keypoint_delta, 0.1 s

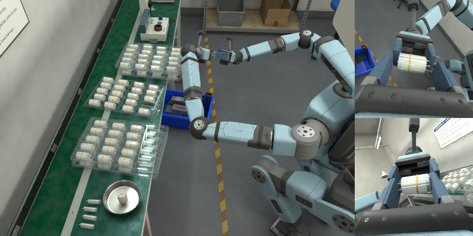R 195 933 1346, -74 -47 -48, -64 26 73, 61. L 172 922 1329, 74 44 50, 64 -25 -73, 82. Camera 1119, -1 73 69, 100 1 0

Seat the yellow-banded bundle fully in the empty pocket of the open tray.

R500500500493502506506497492 L500500500474510529525490470
